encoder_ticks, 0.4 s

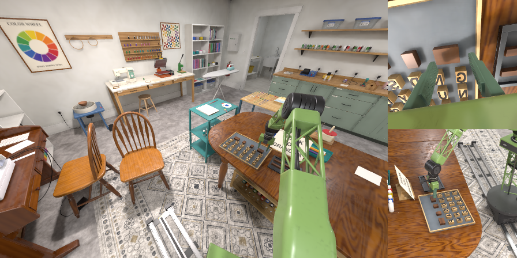R joints 2 61 78 0 41 15, 1022 -27 51, 0 0 -100, -29 -96 0, 59. Torso joints 702. Base. Camera 21 228 879, 75 31 -59, 38 -93 0
2066,2746,2936,2048,2511,2219,59,702,0,0,2048

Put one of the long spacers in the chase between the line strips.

2060,2756,2924,2049,2509,2297,59,702,0,0,2048
